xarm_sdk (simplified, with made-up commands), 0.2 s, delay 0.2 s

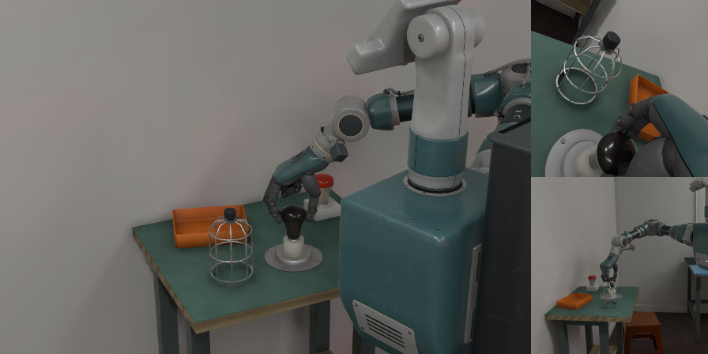R 513 -199 93, 0 -1 -100, 75 67 -1, 40, tips 14 19 124, 24 74 125, 6 73 125, -10 43 56, -22 42 51. Camera -570 863 862, 67 -61 -41, -68 -73 -1
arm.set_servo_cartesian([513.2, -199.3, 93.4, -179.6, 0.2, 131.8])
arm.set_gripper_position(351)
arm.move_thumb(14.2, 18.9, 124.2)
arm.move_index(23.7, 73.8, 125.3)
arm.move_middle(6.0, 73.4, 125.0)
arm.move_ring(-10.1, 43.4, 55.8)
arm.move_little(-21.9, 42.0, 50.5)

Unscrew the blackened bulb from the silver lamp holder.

arm.set_servo_cartesian([512.9, -198.3, 94.8, -179.7, 0.1, 170.3])
arm.set_gripper_position(220)
arm.move_thumb(16.1, 44.5, 117.7)
arm.move_index(22.9, 62.0, 122.8)
arm.move_middle(5.8, 61.5, 121.1)
arm.move_ring(-10.5, 42.9, 56.0)
arm.move_little(-21.5, 42.0, 50.5)
